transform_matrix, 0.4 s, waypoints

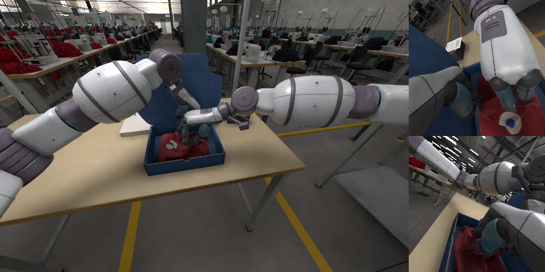R 649 -28 86, 1 43 -90, 25 87 42, 0, tips 19 46 153, 30 63 155, 6 62 155. L 761 -26 85, 0 34 -94, -32 89 32, 0, tips 21 -43 154, 30 -62 155, 6 -62 153. Base. Camera 259 -18 432, 76 -15 -63, -20 -98 0
right matrix: -0.969 0.246 0.013 0.649 0.227 0.873 0.431 -0.028 0.095 0.421 -0.902 0.086; gripper: 0.000; thumb: 0.019 0.046 0.153; index: 0.030 0.063 0.155; middle: 0.006 0.062 0.155
left matrix: -0.947 -0.323 -0.005 0.761 -0.305 0.889 0.342 -0.026 -0.106 0.325 -0.940 0.085; gripper: 0.000; thumb: 0.021 -0.043 0.154; index: 0.030 -0.062 0.155; middle: 0.006 -0.062 0.153
base: 0.000 0.000 0.000

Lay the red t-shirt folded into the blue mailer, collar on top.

right matrix: -0.969 0.247 0.010 0.649 0.226 0.869 0.441 -0.031 0.101 0.429 -0.898 0.081; thumb: 0.025 0.076 0.141; index: 0.028 0.040 0.145; middle: 0.007 0.052 0.149
left matrix: -0.946 -0.323 -0.003 0.761 -0.303 0.886 0.352 -0.028 -0.111 0.334 -0.936 0.081; thumb: 0.025 -0.078 0.139; index: 0.029 -0.040 0.145; middle: 0.007 -0.055 0.150
